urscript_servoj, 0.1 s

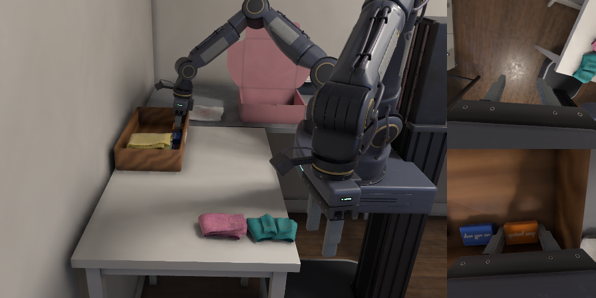R joints 24 49 19 83 -47 45 18, 568 -305 794, 14 0 -99, -1 -100 -1, 59. L joints 16 9 -46 97 -3 60 -49, 256 558 958, 0 0 -100, 16 -99 0, 59. Torso joints 481. Base. Camera 440 1113 1371, -3 -91 -42, -100 2 3
servoj([0.4232, 0.8631, 0.3278, 1.4523, -0.8143, 0.7898, 0.3193]) # right
rq_move(117) # right
servoj([0.2709, 0.1616, -0.7989, 1.6862, -0.0589, 1.0388, -0.8589]) # left
rq_move(117) # left
set_torso([0.481])
set_base([0.000, 0.000, 0.0000])

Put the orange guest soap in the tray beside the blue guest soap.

servoj([0.4250, 0.8645, 0.3257, 1.4571, -0.8159, 0.7825, 0.3206]) # right
rq_move(123) # right
